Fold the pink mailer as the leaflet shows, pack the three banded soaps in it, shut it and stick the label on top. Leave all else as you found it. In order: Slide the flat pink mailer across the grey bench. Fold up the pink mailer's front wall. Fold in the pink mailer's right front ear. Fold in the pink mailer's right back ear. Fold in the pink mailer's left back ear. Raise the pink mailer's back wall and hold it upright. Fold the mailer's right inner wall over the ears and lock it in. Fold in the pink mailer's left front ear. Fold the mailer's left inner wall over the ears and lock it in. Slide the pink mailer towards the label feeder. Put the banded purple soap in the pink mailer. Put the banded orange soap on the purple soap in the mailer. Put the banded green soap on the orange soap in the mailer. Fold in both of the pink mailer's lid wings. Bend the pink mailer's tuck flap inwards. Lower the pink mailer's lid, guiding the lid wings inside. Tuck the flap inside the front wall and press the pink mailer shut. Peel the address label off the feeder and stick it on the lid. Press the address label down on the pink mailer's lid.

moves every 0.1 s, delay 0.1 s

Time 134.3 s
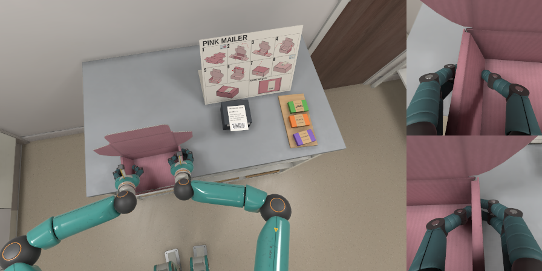C572 R473740307486571569598499521003t500492642i512512645m488512645e554687250 L421741290477576560596509525024t500520644i512479646m488479646e371680221

L497500504502501499500t500487496i500512497m500512497
L497500504502501498500i500512497m500512497
L497500505502501498500t500485495
L496500505502501499500t500484494i500512496m500512496
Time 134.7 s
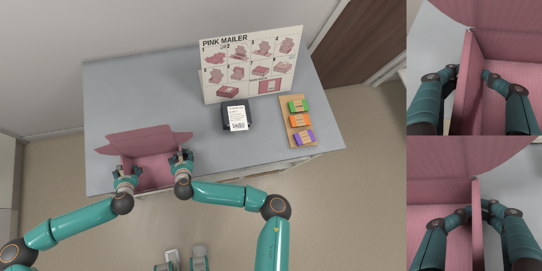C572 R474740307486571569598499521003t500492642i512513645m488512645e554687250 L421740291480575563597506524022t500520645i512482646m488482645e369680220

L495500505502501499500t500482493i500513496m500513496
L495501506502501499500t500481493
L495501506502501498500
L495500505502501498500t500481492i500513496m500513496
